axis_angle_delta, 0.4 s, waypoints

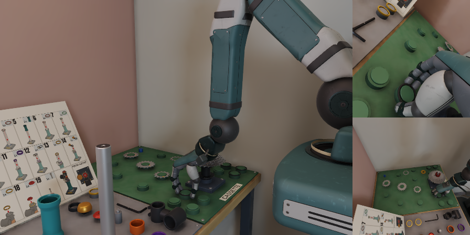R 451 -17 19, 2 0 -100, 100 -8 2, 36, tips 15 20 124, 22 70 126, 4 72 126. Base. Camera 4 632 405, 58 -79 -20, -81 -59 -1

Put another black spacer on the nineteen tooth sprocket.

position: 0.1 -0.6 14.0; rotation: -0.04 -0.29 -0.96 0.9; gripper: 2.1; thumb: 0.0 0.4 -0.1; index: 0.0 -0.3 -0.1; middle: 0.0 -0.1 0.0
base: 0.0 0.0 0.0
